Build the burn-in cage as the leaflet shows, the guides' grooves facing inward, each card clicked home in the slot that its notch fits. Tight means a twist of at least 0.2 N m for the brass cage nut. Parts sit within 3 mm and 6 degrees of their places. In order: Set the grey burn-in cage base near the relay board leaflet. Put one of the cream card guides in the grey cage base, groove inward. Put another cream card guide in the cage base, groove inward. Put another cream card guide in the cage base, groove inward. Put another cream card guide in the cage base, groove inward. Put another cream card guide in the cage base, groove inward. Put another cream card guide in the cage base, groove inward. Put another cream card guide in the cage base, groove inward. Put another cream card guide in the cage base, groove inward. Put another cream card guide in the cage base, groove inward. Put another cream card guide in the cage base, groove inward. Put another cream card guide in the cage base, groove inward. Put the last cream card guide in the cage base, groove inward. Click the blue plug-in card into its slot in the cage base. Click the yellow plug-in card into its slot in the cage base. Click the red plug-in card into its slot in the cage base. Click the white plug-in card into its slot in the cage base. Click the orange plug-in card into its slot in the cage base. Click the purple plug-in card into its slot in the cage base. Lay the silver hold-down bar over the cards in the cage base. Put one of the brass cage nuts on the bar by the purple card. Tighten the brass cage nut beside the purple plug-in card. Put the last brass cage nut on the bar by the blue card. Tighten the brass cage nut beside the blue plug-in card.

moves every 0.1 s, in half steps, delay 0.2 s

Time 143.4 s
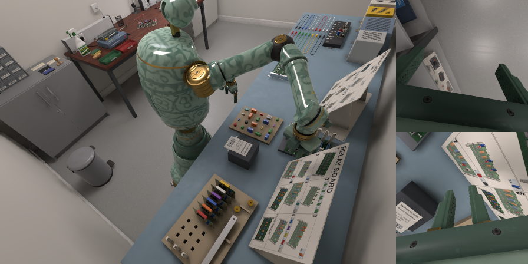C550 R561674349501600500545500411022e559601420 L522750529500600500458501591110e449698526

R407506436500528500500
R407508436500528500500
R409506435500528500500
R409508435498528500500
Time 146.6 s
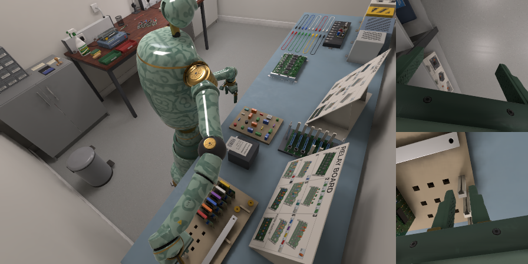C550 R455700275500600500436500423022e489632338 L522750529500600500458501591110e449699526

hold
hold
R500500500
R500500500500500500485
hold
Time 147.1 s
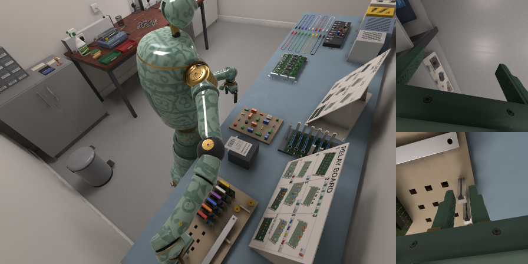C550 R455701275500600499436500423022e488633338 L522750529500600500458501591110e449699526

hold
hold
R500488500500500500495
R500468500
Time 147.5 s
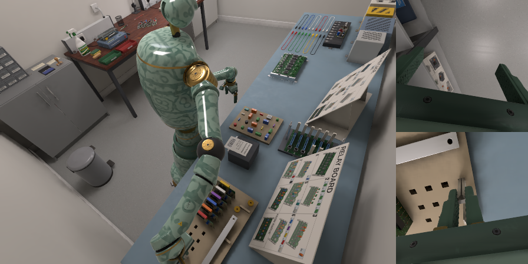C550 R455701275500600499436500423011e488633338 L522750529500600500458501591110e449699526

R508444508500494500500
R524424521500484500500
R548422536500476500500
R568438554502472501500
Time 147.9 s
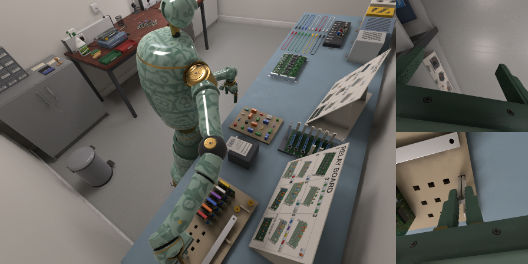C550 R457690277500600499440499420011e495628339 L522750529501600500458501591110e449699526

R581458565502470501500
R588472567502470500500
R588480569504468499500
R589486571504468499500
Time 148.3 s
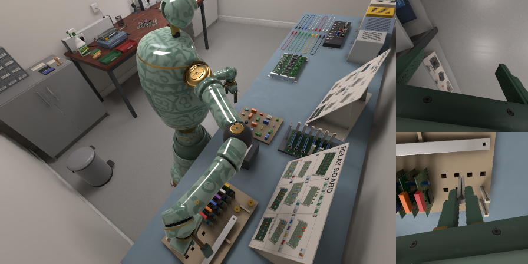C550 R473680289500600498459498409011e519619346 L522750529500600500458501591110e449699526

R589490571502468500500e588470567
R591492571502470501500
R591494571502470501500
R590496569502468500500
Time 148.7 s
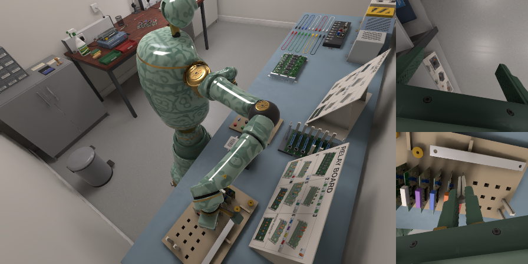C550 R490678302500600499478499402011e538613360 L522750529500600500458500591110e449699526

R591498571502468500500
R591500571502468500500
R590500569502470500500
R588500569502470500500e543492595
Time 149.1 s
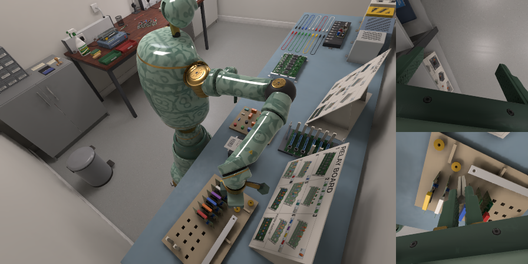C550 R509677316500600499501499400011e551607378 L522750529500600500458501591110e449699526

R588502569500468500500e535496594
R588504569500468500500e524494593
R590504569502470500500e520498592
R588504567502470500500e513498587
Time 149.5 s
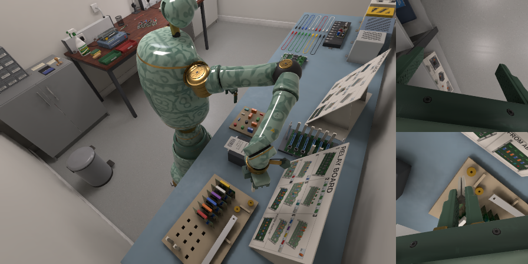C550 R531678333500600499527499404011e558605398 L522750529500600500458501591110e449699526

R588506567500470500500e508500586 Le500500498
R588506567500470500500e503504583
R588506569502470500500
R590506567502468500500
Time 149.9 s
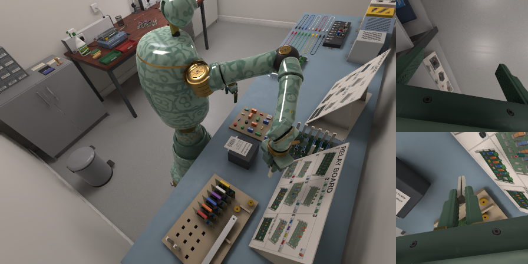C550 R548679346499600499545500411011e560606418 L522750529500600500458501591110e449699526

R588510567500468500500
R588512567500470498500
R588516567500470498500
R588518565502470500500
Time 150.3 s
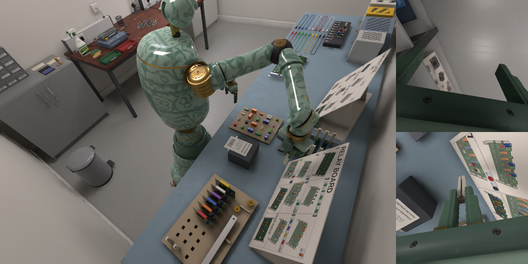C550 R567681360499600500564500423011e559608432 L522750529500600500458501591110e449699526

R578522562502472500500
R568528552500474498500
R550530537500480498500
R530528522
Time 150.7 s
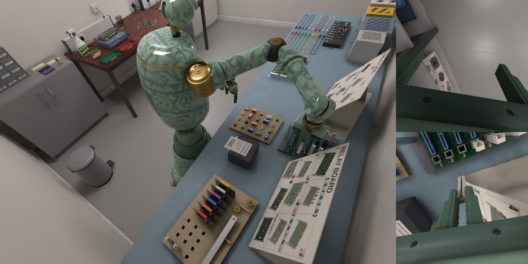C550 R587687375499600500581500441011e558613439 L522750529500600500458501591110e449699526

R513522509502496500500
R503510503
hold
hold
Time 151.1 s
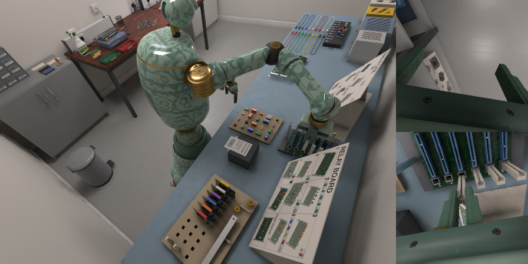C550 R591692378499600500584501445011e558616440 L522750529500600500458501591110e449699526

hold
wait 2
R500502498500500498500
R500508498
R500510500500500498500
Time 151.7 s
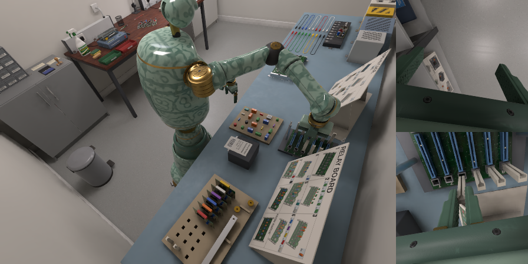C550 R591692378500600500583500445011e558616440 L522750529500600500458501591110e449699526

R500510500
R498510500
R498508500
R500508500
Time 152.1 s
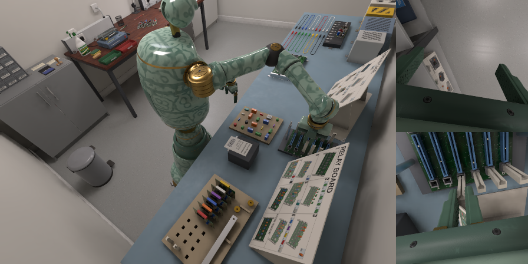C550 R591694378500600500583499445011e558618440 L522750529500600500458501591110e449699526

R500510500
R500512498
R500510498
R500508498
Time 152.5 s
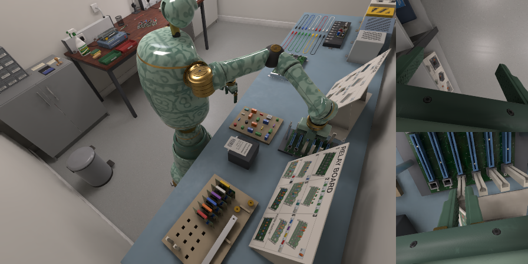C550 R591696378500600500583500445011e558619440 L522750529500600500458501591110e449699526

R500508498
hold
R500502500
hold
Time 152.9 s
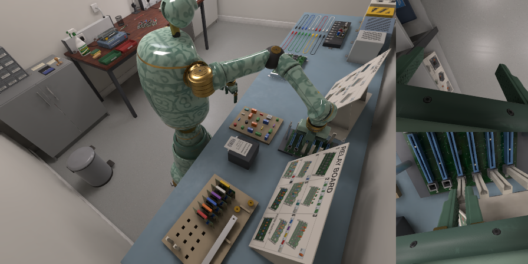C550 R591698378500600500583500445011e558621439 L522750529500600500458501591110e449699526

hold
R500500498500500500511
hold
hold
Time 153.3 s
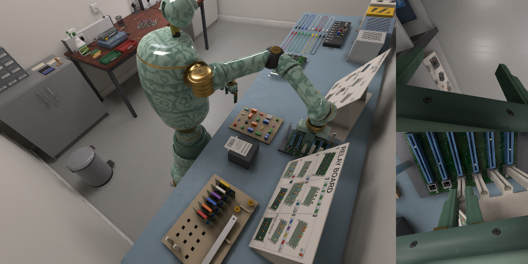C550 R591698378500600500583500445022e558621439 L522750529500600500458501591110e449699526

hold
R498486500
R498464500
R486448491500510498500
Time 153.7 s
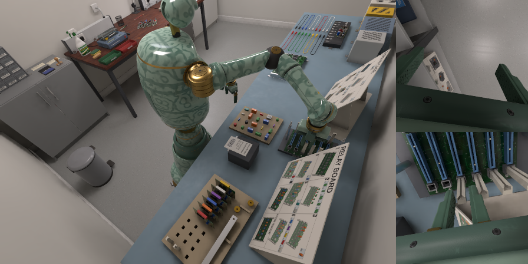C550 R591696378500600500583500445022e558620440 L522750529500600500458501591110e449699526

R463444476500528500500
R439452459500546500500
R420468447502556500500
R409482439502558500500
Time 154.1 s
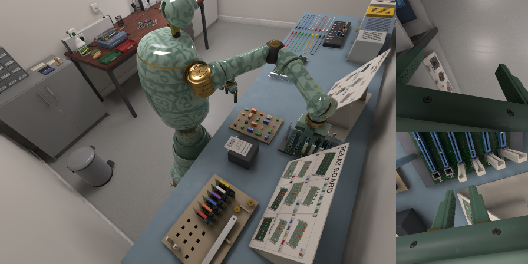C550 R584686373501600500572499430022e558613439 L522750529500600500458501591110e449699526

R409490437500558502500
R407492438500560502500
R407494438500560502500
R407494436500560502500
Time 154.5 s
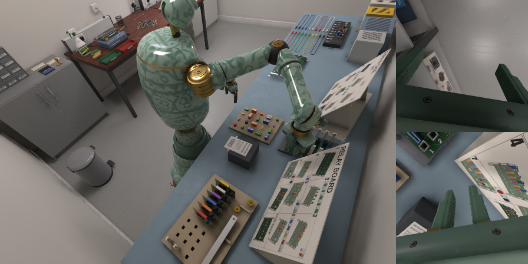C550 R562683359501600500530500404022e560612431 L522750529500600499458501591110e449699526

R407496436500560502500
R407498438498558500500
R407500438498558500500
R407498438500558500500e495518411
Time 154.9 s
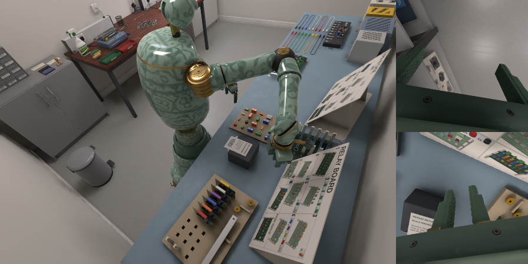C550 R544683347501600500491500400022e561613416 L522750529500600499458501591110e449699526

R407500438500560502500e491522410
R407500436500560502500e484522407
R407500438500558500500
R407500438500558500500
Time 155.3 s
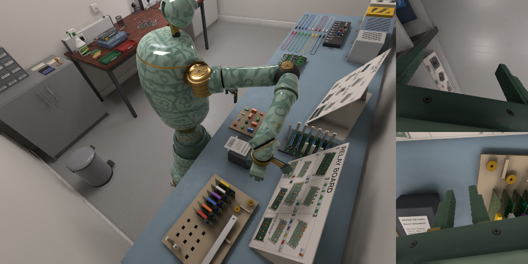C550 R522683332500600500444500417022e559617396 L522750529500600499458501591110e449698526

R407502438498558500500
R407502436499558502500
R409502437500560502500
R409502437500560500500
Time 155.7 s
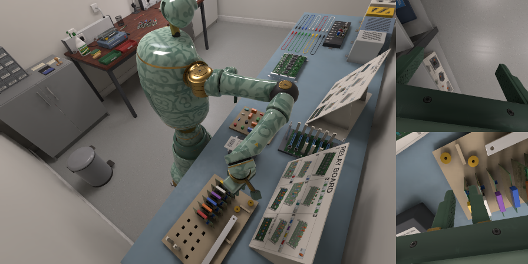C550 R505683320500600500417500444022e551620376 L522750529500600499458501591110e449698526

R407504438498558500500
R407504438498558500500
R409506437500558500500
R409506437500560500500
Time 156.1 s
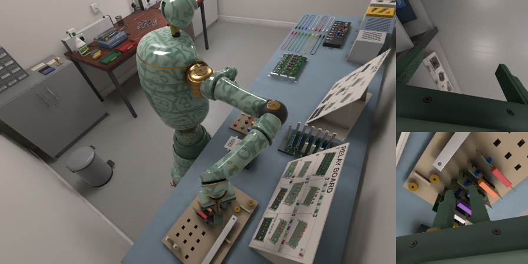C550 R485684307500600500401500485022e536623358 L522750529500600499458501591110e449698526

R409508437498560500500
R409512437499558502500
R409514437500558502500
R416518442498556500500
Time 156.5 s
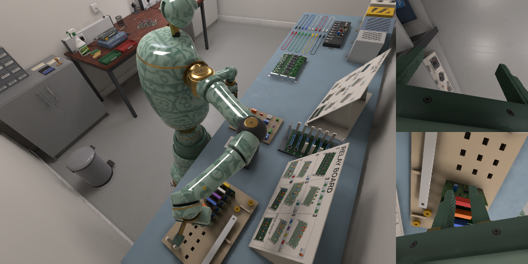C550 R463686292500600501406499534022e516623344 L522750529500600499458501591110e449698526

R426522448498550500500
R446524462498536500500
R467524475498520500500
R487520487498508500500
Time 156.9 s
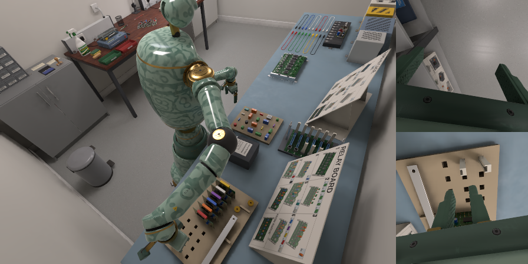C550 R448690283500600501422499562022e494624338 L522750529500600500458501591110e449698526

hold
hold
hold
hold
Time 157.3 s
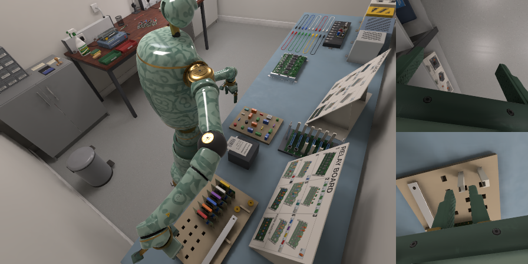C550 R447692281500600501423500564022e490625338 L522750529500600500458501591110e449698526

R500514498
R500526498498498499500
R500532500
R502530501
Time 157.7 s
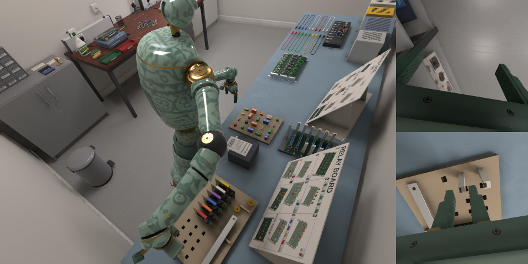C550 R447696281501600500423501563022e490626338 L522750529500600500458501591110e449698526

R500524500
R500516500
hold
hold
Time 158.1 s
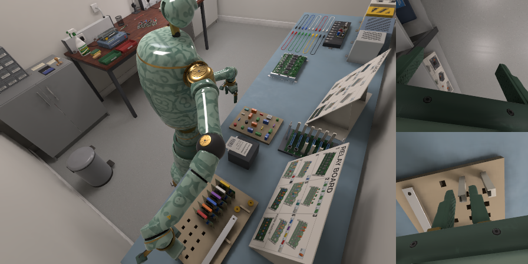C550 R447701281501600500422501563022e489627338 L522750529500600500458501591110e449698526

hold
R498498500500500500485
hold
R500500500
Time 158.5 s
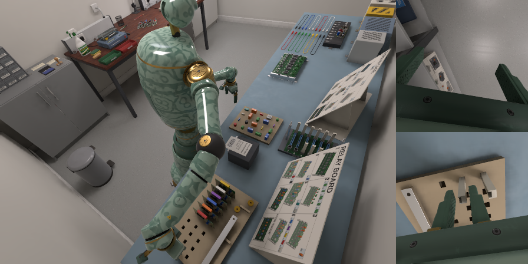C550 R447701281501600500422501563009e489627338 L522750529500600500458501591110e449698526

R500500500500500500496
R500490500
R500470500
R505444503500494500500
R513416509500486500500
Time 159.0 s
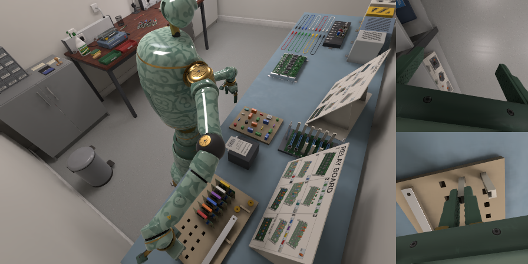C550 R447698281501600500423501563009e490626338 L522750529500600500458501591110e449698526

R528408524500478500500
R550420539500474500500
R569438549502472500500
R579454557502470500500
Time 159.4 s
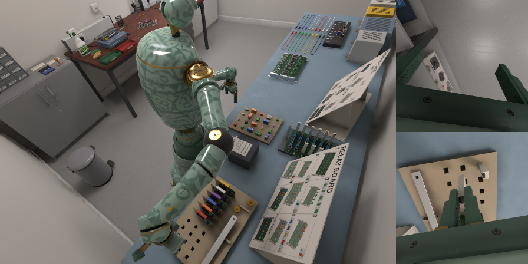C550 R451682285500600499416501554009e503622340 L522750529501600500458501591110e449698526

R585466562502470500500
R586476566502470500500
R588484565504472499500e587518553
R588490565504472499500e582518559
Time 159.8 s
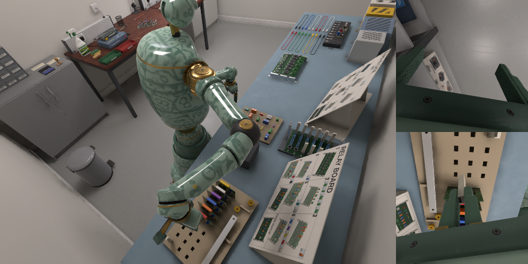C550 R468673297500600499406500534009e524624348 L522750529500600500458500591110e449698526

R588492565502470500500e580516567
R590496567501470498500
R588500567502470500500
R588504567502472500500
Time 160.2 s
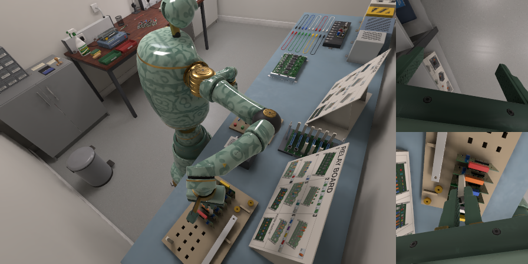C550 R487671310500600499401500514009e541627363 L522750529500600500458501591110e449698526

R590504565502472500500
R590504565502470500500
R588506567502470500500
R588508567502470500500e535508596
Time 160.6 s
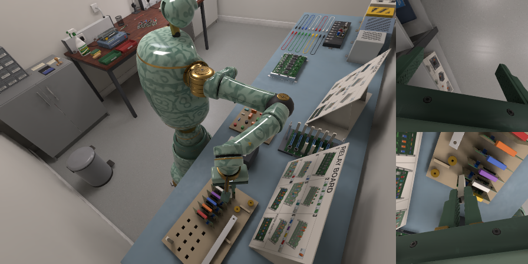C550 R506672324500600499400500493009e554628382 L522750529500600500458500591110e449698526

R588510565502472500500
R588510565502472500500
R588510565502470500500
R588510565502470500500
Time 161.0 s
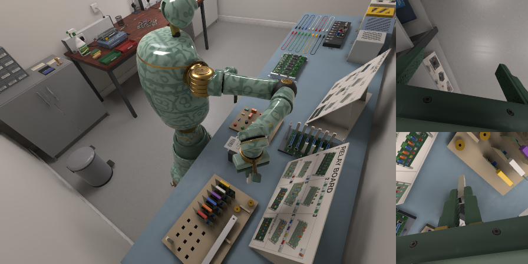C550 R525674338499600500404499472009e561630404 L522750529500600500458501591110e449699526

R588512565502472500500
R588512565500472498500
R585514564500472498500e488520579
R585514562502470500500e484524572
